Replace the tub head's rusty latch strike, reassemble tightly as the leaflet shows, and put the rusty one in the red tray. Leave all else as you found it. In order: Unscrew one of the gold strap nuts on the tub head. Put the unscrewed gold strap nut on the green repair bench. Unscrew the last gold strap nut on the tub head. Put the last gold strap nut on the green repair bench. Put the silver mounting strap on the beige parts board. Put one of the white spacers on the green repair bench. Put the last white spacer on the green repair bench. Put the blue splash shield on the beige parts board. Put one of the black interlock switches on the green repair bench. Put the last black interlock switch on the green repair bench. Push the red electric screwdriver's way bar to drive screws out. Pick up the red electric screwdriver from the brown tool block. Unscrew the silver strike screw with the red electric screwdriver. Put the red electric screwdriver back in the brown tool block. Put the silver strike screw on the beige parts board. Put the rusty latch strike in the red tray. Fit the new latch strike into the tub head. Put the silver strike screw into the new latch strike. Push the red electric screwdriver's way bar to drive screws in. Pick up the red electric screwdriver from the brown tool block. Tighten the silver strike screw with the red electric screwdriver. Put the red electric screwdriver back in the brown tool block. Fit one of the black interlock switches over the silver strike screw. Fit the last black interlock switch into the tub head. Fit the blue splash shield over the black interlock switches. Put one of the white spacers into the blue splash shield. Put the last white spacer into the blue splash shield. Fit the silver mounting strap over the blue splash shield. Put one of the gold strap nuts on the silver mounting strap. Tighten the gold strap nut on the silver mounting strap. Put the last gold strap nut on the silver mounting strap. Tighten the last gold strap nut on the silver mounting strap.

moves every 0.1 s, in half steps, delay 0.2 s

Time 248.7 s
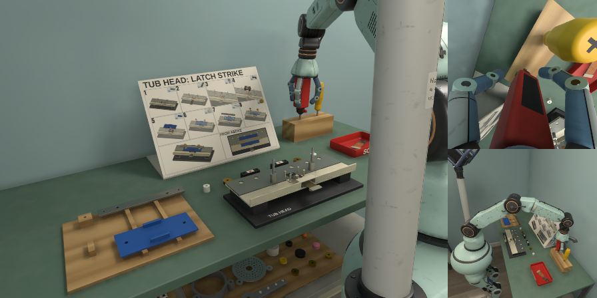C523 R566573521493600503549506413069t500457647i538518646m466525646e576487435

hold
hold
R500482500t500499500m499500500
R500460500
R500436500m499500500
R500420500
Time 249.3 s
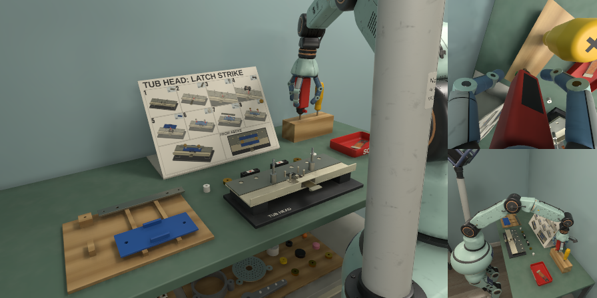C523 R566572521493600503549506413070t500457647i537521646m463522646e576487435

R500412500
R500418500
R500436500
R500456500
R500478500
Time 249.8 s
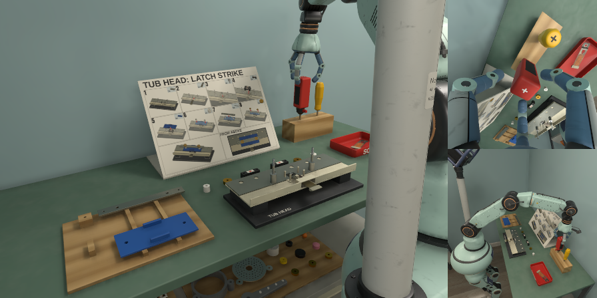C523 R566549521493600503549506413071t500457647i537521646m462522646e576483432

R500494500
R500500500
hold
R498500498500498500500t500498500i502501500m499501500
R496500491500486500500
R490498481500470500500t500499500
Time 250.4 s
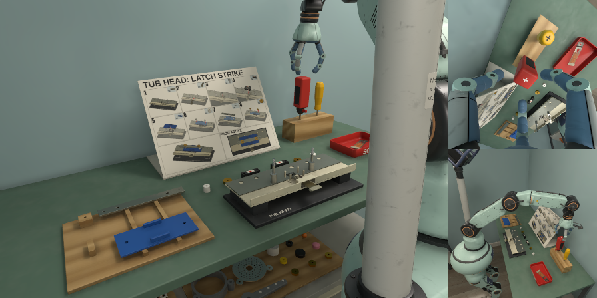C523 R566545521493600503549506413071t500457647i537521646m462522646e576483432

R482498468500450500500m499500500
R476498456500432500500
R474498450500420500500
R474498448500416500500
R473498445500416500500
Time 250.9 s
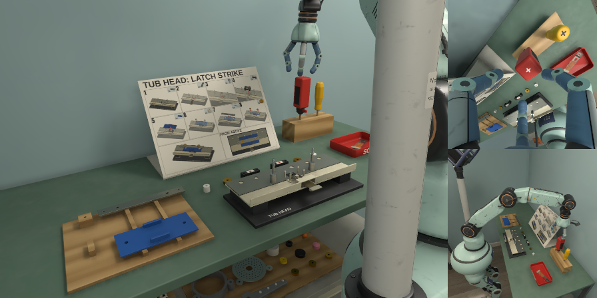C523 R562545513493600500581506442073t500455647i539522646m461522646e574475426

R473498445498416500500
R473496445498416500500
R472498447500414500500
R472500447500416500500
R474502448500416500500
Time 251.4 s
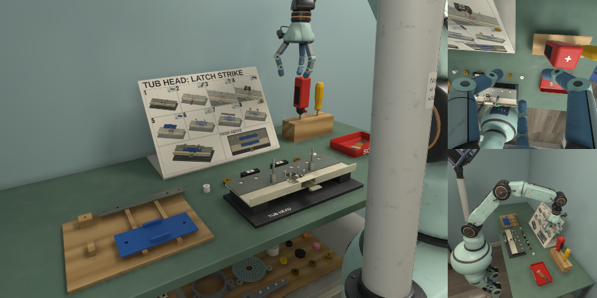C523 R555544500495600495599506510074t500455647i539522646m461522646e571468418

R474506450500414500500
R475514454498416498500
R476520456501416496500
R479524461503416496500
R481530463503416495500
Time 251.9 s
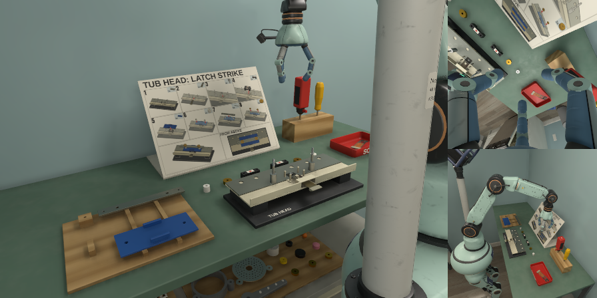C523 R548545486501600493561505579074t500455647i539522646m461522646e568461408

R481536463503416495500
R483538466505416497500
R485540466507416497500
R483540464506416499500
R483540464506414499500
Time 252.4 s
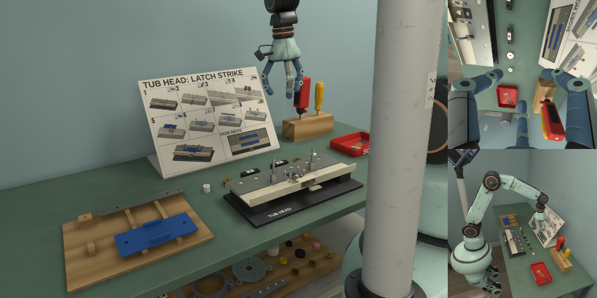C523 R543554476508600500486501599074t500455647i539522646m461522646e566457400

R484540468506416499500
R486540469506416501500
R488542471505416503500
R489544475505418503500
R490548478504424503500
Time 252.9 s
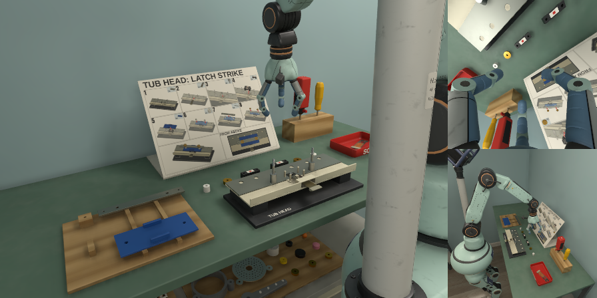C523 R539565467504599511419496559074t500455647i539522646m461522646e566454393

R492552480504438503500
R493564484502464502500
R493574486
R494568491
R498550498
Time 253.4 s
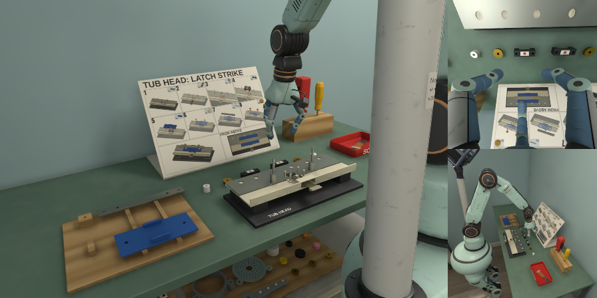C523 R536580461493599514400493502074t500455647i539522646m461522646e565455396

R500528500
hold
hold
hold
R500514500t500501500i499500500m501500500
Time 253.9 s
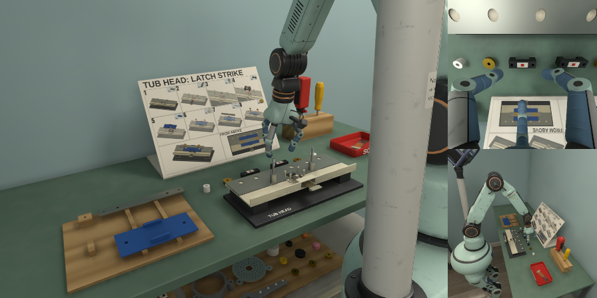C523 R535591460493599513400492502074t500455647i539522646m461522646e562460403

R500530502
R500538502
R500538502
R500530500
R500520500
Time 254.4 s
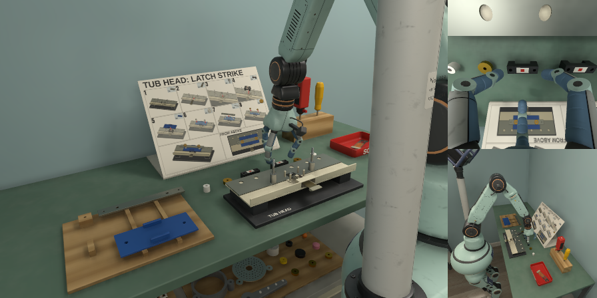C523 R535597460493599513400492502072t500456647i539522646m462522646e560462406

R500510498
hold
hold
Rt500505500i496498500m504497500
hold
Ri496498500
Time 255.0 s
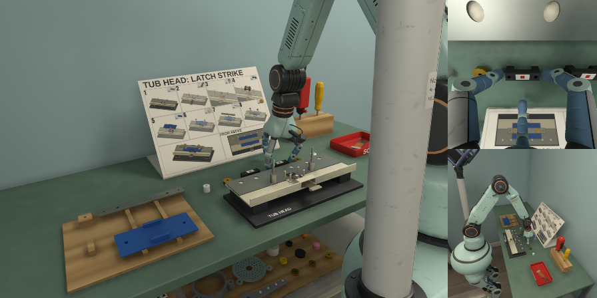C523 R535601460493599513400492502072t500456647i538522646m462522646e559465409

Rt500503499i496498499m504498499
Rt500507499i492495499m508496499
Rt500510498i489493498m511494498
Rt500509498m509495498
Rt500511498i489490497m508495498
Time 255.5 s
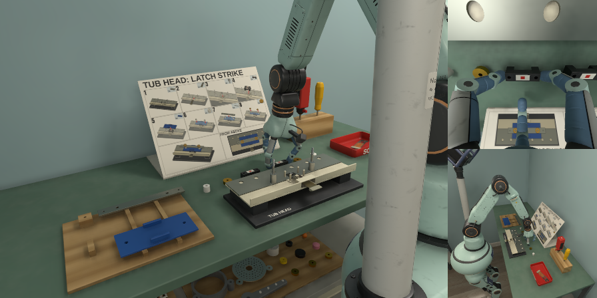C523 R535601460493599513400492502061t500461646i534521646m468518646e559465409

Ri491488498
R500500498i491488497
Ri492487497
R500500498t500507498i494488498m498501501
Rt500505499i496490499m495503502
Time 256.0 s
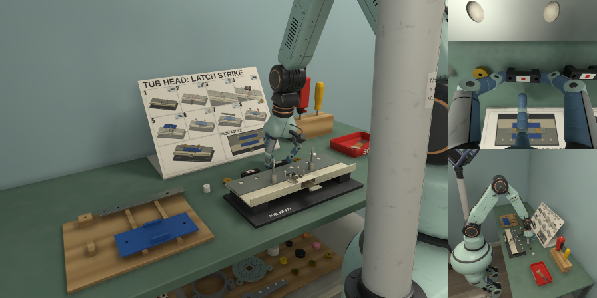C523 R535601460493599513400492502050t500463647i531522646m479512644e559465409

R500500498t500504499i498491499m494504502
Ri498493499m495503501
Rt500507499i494491498m499500500
Rt500510498i490489497m504497499
R500498500i489488496m506497498
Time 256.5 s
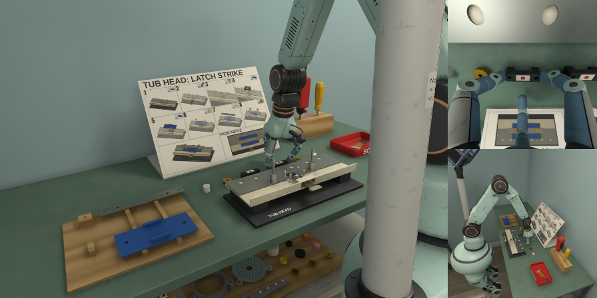C523 R535601459493599513400492502056t500462647i534521647m473515646e559464409

R500488500t500510497
R500474500i490489497m502499499
R500454500t500508498i492490497m498501500
R500436498i493490498m497502501
R501422494m498501501
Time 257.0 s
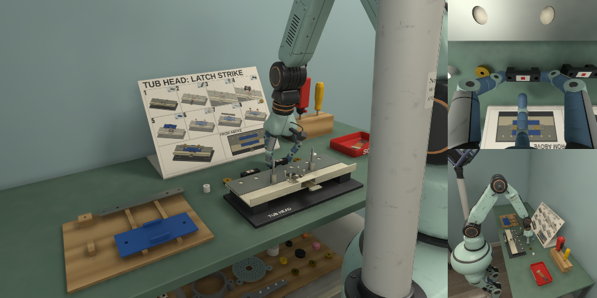C523 R535598460493599513400492502051t500463647i533521647m479513644e559463407

R500414488t500509498i491488497m501499500
R501420464t500510498i490487496m503498499
R506436434
R507460406
R508486391498498500500t500509498i492488497m499501500
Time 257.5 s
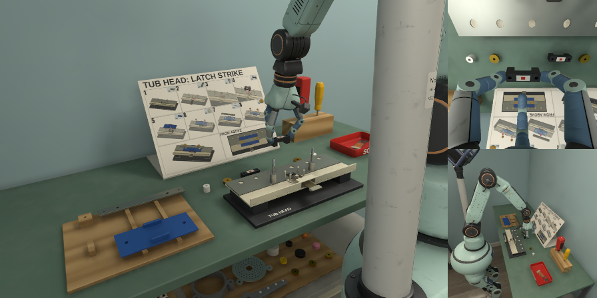C523 R535578456493599514400492502052t500463647i533521647m478513644e566453392

R509514398t500508498i493489498m497502501
R506534420t500507498i495490498m496502501
R503544456i494490498
R501544484t500510498i491488497m501499500
R500530498i490488496m503498499
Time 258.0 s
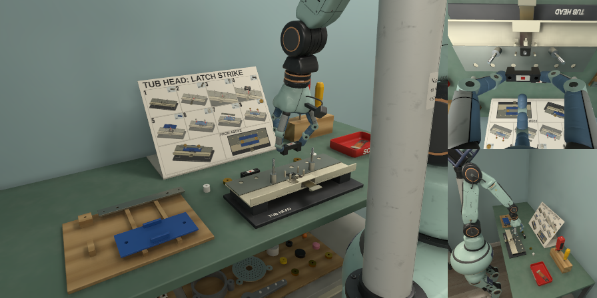C523 R537576430493599514400492501053t500462647i533521647m477513644e573447375

R500510500500500500500
hold
hold
Rt500509498i491488497m499501500
R500506500i492489497
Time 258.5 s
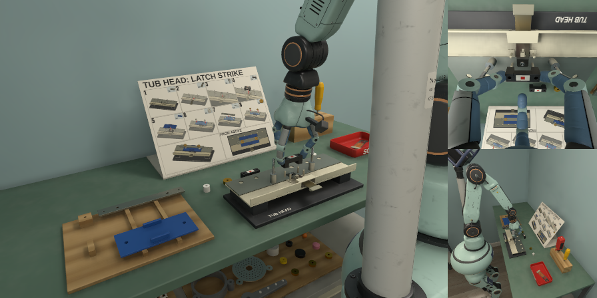C523 R537582428493599513400493501051t500462647i533520646m478512644e570448379

R502510500m498501501
R502510500i491488497m500500501
R502510500500498502500t500510498m501499500
R500510500m502499499
R500508500500500500500m501500500
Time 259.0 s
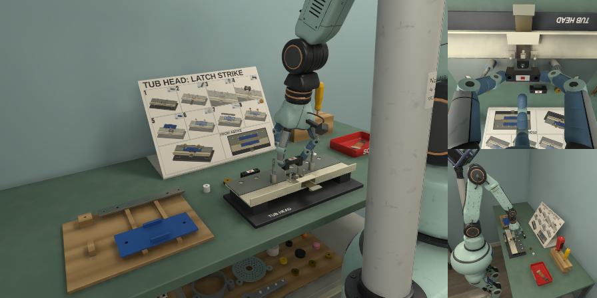C523 R538584428493599513400493501053t500462647i533520646m477513644e569449380

R500506500t500509498i492489497m499501500
R500506500t500508498i493490498m498501501
R500506500t500507498i494490498m497501501
R500506498t500508498
Rt500509498i492489497m500500499
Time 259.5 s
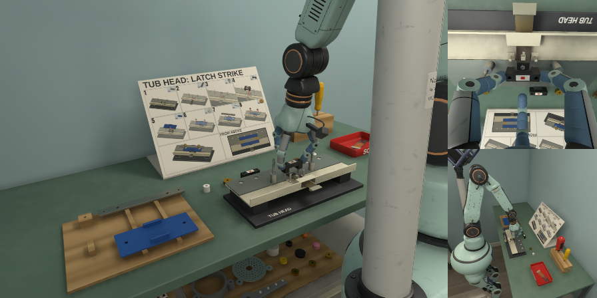C523 R538586428492599513400492500053t500462647i533520647m477513644e568450382

R500500500t500510498i490488497m503499499
hold
Ri490488496
R500502500
R500508500i491488497m499500500
